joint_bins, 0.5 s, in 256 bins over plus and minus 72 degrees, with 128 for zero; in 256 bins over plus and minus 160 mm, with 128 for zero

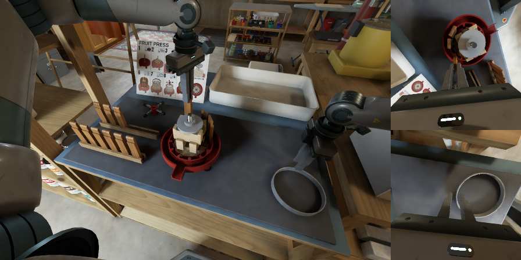R joints 101 45 -114 113 -89 72 -24, 559 -245 60, 1 0 -100, -100 1 -1, 24. L joints 117 36 -111 102 110 -82 130, 598 191 234, 0 1 -100, -94 34 0, 8. Torso joints 656. Base. Head 17 46. Camera 133 23 582, 66 20 -72, 29 -96 0

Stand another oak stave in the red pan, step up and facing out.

128 128 128 128 128 128 128 47 128 124 127 128 129 131 149 0 128 128 128 128 128 128
